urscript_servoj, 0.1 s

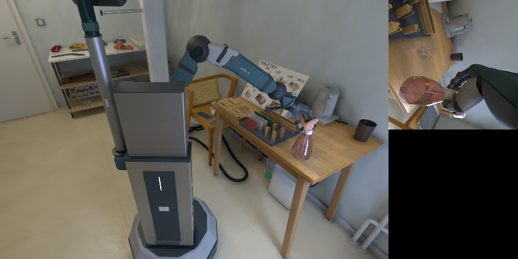R joints 93 23 100 6 -52, 11 -642 944, -49 -36 -79, 59 -81 0, 31, tips 15 22 124, 23 63 123, 6 75 126. Torso joints 499. Base. Camera -785 -179 1475, 83 4 -56, 3 -100 -2
servoj([1.6206, 0.3978, 1.7500, 0.1071, -0.9107])
rq_move(172)
set_thumb([0.015, 0.022, 0.124])
set_index([0.023, 0.063, 0.123])
set_middle([0.006, 0.075, 0.126])
set_torso([0.499])
set_base([0.000, 0.000, 0.0000])

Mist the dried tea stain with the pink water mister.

servoj([1.6202, 0.3969, 1.7500, 0.1077, -0.9109])
rq_move(212)
set_thumb([0.015, 0.044, 0.118])
set_index([0.022, 0.059, 0.122])
set_middle([0.006, 0.055, 0.119])
set_base([0.000, 0.000, -0.0241])
